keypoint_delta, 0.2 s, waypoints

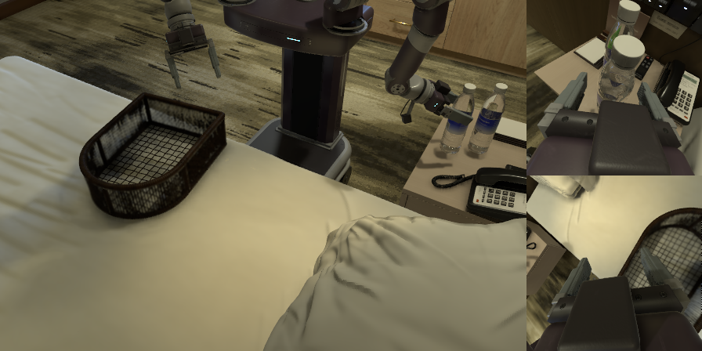R -172 617 1022, 27 75 -61, -95 13 -27, 93. L 558 781 1107, 90 44 -1, 0 -1 -100, 94. Camera 912, -1 68 73, 100 1 0

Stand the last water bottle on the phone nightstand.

R500500500 L464479499498502500498502500
